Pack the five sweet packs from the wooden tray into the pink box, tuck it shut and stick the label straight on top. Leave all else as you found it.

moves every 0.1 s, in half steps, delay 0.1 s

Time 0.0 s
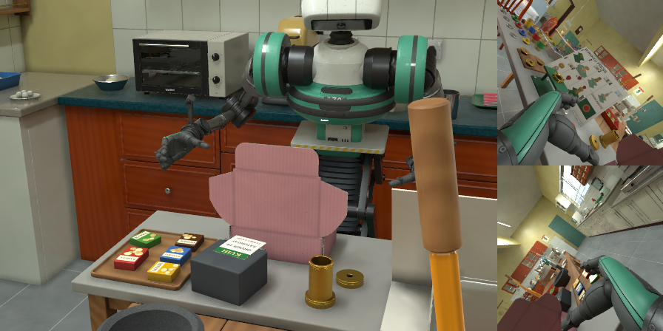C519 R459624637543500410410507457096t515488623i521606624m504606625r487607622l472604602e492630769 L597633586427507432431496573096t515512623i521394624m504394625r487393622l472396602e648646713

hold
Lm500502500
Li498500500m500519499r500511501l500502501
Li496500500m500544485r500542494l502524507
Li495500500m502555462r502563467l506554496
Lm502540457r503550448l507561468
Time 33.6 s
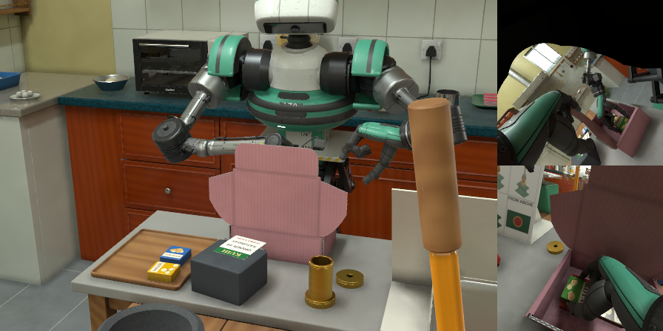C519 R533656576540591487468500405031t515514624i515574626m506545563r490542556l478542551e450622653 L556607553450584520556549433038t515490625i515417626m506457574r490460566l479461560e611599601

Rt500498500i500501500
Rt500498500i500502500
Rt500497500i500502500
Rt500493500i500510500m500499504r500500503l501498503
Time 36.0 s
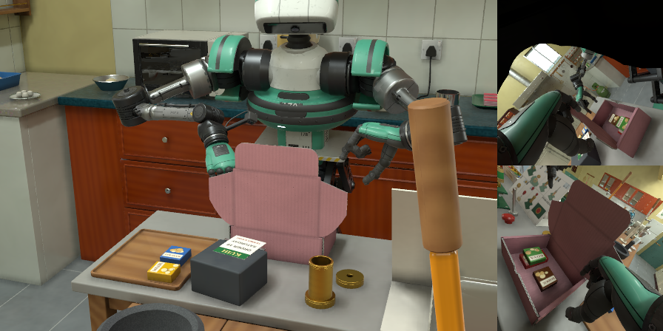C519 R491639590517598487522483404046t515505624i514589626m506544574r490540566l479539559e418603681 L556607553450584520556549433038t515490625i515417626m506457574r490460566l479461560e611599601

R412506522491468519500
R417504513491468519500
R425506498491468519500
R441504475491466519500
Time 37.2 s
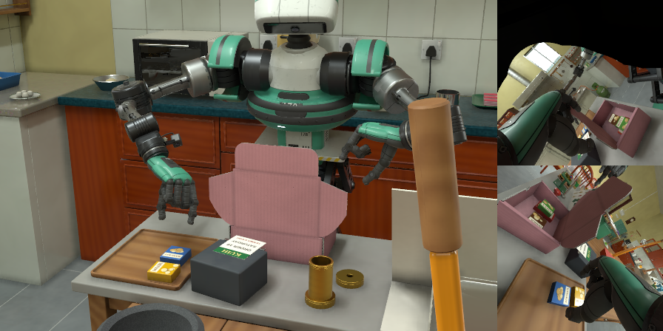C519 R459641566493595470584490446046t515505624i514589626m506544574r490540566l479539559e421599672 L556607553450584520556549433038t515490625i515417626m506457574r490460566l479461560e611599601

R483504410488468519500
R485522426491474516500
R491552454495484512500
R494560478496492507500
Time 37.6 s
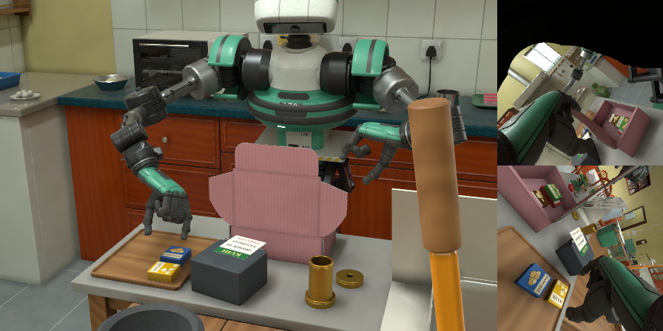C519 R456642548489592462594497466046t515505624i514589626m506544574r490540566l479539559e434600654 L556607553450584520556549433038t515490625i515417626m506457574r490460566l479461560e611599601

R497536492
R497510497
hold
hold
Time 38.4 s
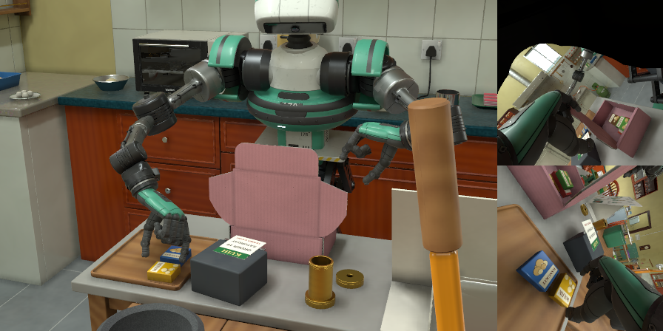C519 R455654545487591460595500470046t515505624i514589626m506544574r490540566l479539559e438603651 L556607553450584520556549433038t515490625i515417626m506457574r490460566l479461560e611599601

R499534501
R501520501
hold
hold
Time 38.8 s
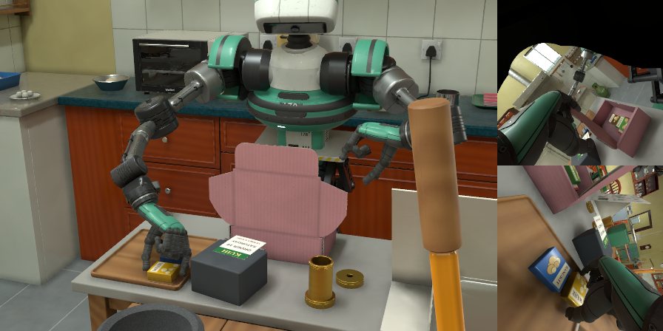C519 R454660545487591460595500470046t515505624i514589626m506544574r490540566l479539559e440606651 L556607553450584520556549433038t515490625i515417626m506457574r490460566l479461560e611599601

hold
Rt501502500i501499500
Rt501508500i501493500
Rt500511500i500490500
Rt500511500i500489500
Rt500502500i500498500
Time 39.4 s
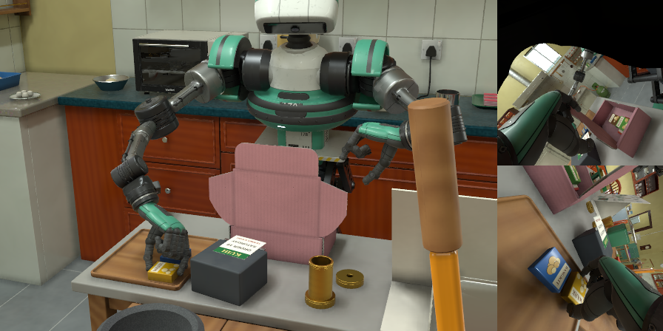C519 R455660545487591460595500470035t515513625i515581626m506544574r490540566l479539559e440606651 L556607553450584520556549433038t515490625i515417626m506457574r490460566l479461560e611599601

Rt501505499i501495499m500500498r500500498l500501498
Rt501510499i501490499m500500497r500500497l500500497
Rt500510499m500500497l501500497
R500494500t500512499i501488499m500500497r500500497l501500498
R500468500t500513499m500500497r500500497l501501498
R500438503m500500497l500500498
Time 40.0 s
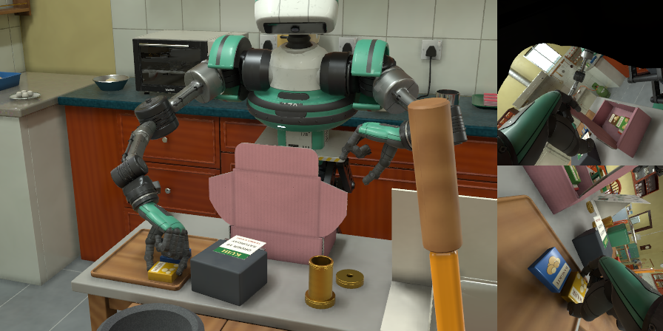C519 R455659545487591460595500470033t515514624i515580625m506544570r491540562l479539556e439605651 L556607553450584520556549433038t515490625i515417626m506457574r490460566l479461560e611599601

R502420518500508500500m500500497r499500497l500500498
R507420539500518500500
R511446562500528500500m500500497r500501497l500501498
R515474577500534500500e433478577
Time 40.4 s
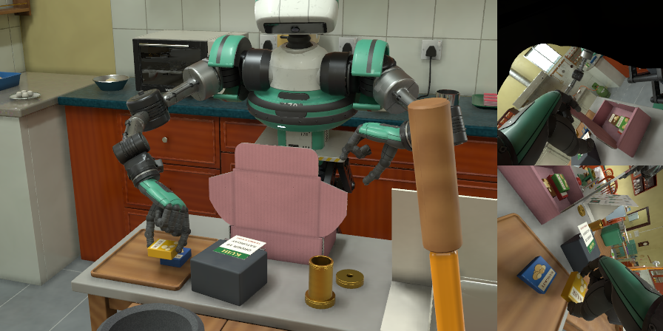C519 R455646549485591460593500464032t515514625i515580626m506544567r490540559l479540554e432601656 L556607553450584520556549433038t515490625i515417626m506457574r490460566l479461560e611599601

R519494586500536500500m500500497r500501498l500501498
R520494587501538499500
R521496586501538499500
R520496584501538499500m500501499r499502499l500501499
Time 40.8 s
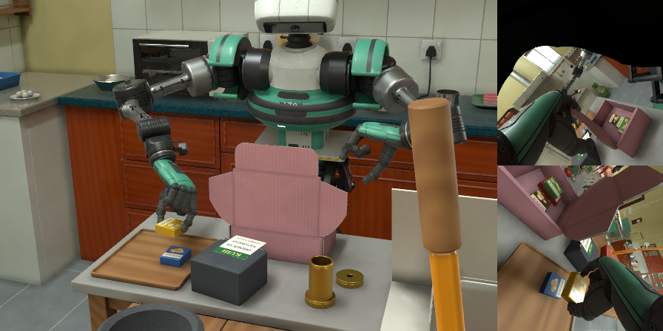C519 R458643566475590465581500442032t515514625i515580626m506544564r490541557l479541551e420597672 L556607553450584520556549433038t515490625i515417626m506457574r490460566l479461560e610599601

R520496584501538499500
R518496583501538499500
R521496580500538500500
R527494571501538501500
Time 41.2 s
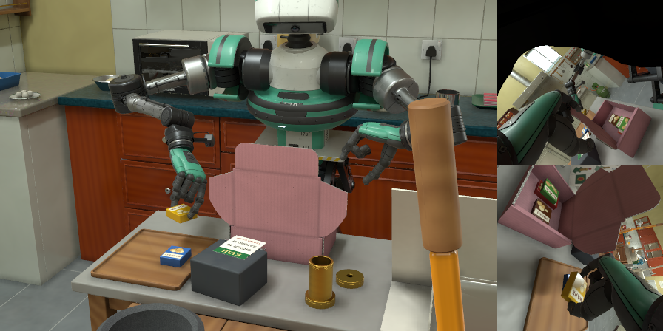C519 R462642583467591473563500422033t515514625i515580626m506545563r490543556l478542551e415596684 L556607553450584520556549433038t515490625i515417626m506457574r490460566l479461560e610599601

R540494551503538500500
R553494528501540499500e518514451
R567494505501540501500e535518415
R579492489501538501500e553522393
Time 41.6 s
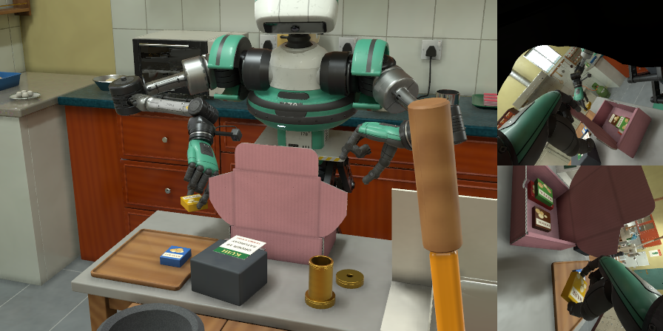C519 R469641595462591483539499408033t515514625i515580626m506545563r490543556l478542551e416598683 L556607553450584520556549433038t515490625i515417626m506457574r490460566l479461560e611599601

R586492479501538501500e571524386
R587494477500538500500e584522389
R588494476500538500500e593518398
R585496476500538500500e601514409
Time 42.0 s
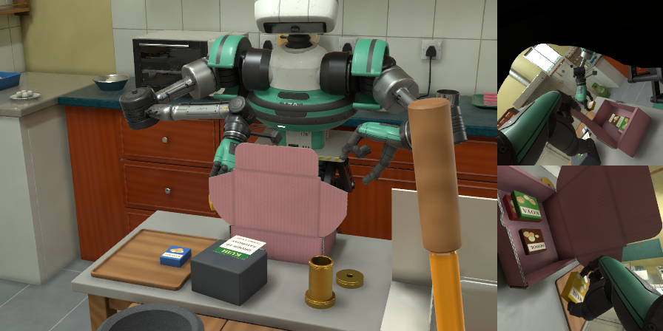C519 R486640592458591495512500401033t515514625i515580626m506545563r490543556l478542551e429603660 L556607553450584520556549433038t515490625i515417626m506457574r490460566l479461560e611599601

R585496473500538500500e606510421
R584500474501536501500e609504432
R584512474501536501500e607486438
R577528476499534501500e597468448
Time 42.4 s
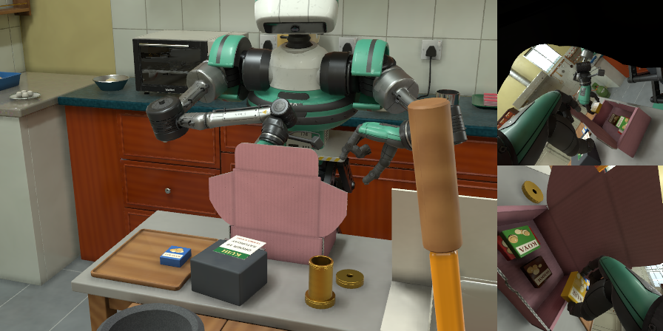C519 R504640586459591507484501401033t515514625i515580626m506545563r490543556l478542551e451605643 L556607553450584520556549433038t515490625i515417626m506457574r490460566l479461560e611599601

R550556484499522501500e564470469
R521576492497510500500e531496490
R503566500499502499500
R499544501
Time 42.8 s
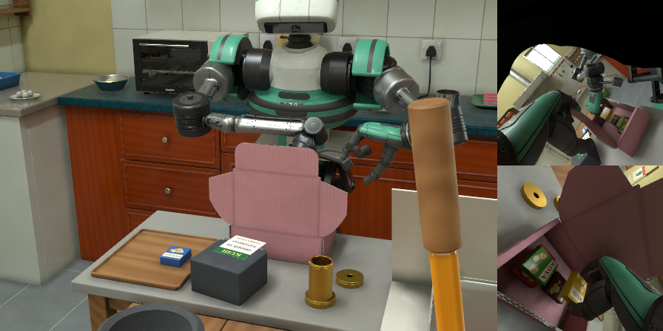C519 R515652583459590514467500406033t515514625i515580626m506545563r490543556l478542551e465602636 L556607553450584520556549433038t515490625i515417626m506457574r490460566l479461560e611599601

R500518500
hold
hold
hold
